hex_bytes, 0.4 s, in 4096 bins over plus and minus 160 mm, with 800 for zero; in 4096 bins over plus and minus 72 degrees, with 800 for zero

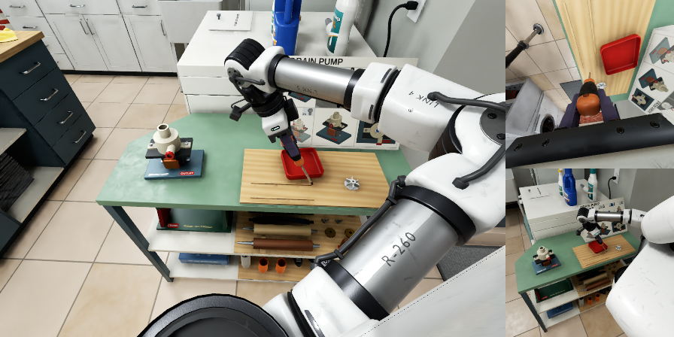R 96 389 425, 48 88 -2, 1 2 100, 31. Base. Head -24 48. Camera 591, 0 74 67, 100 0 0

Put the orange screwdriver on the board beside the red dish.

82480B8F18167FA82ECDC800800800800800
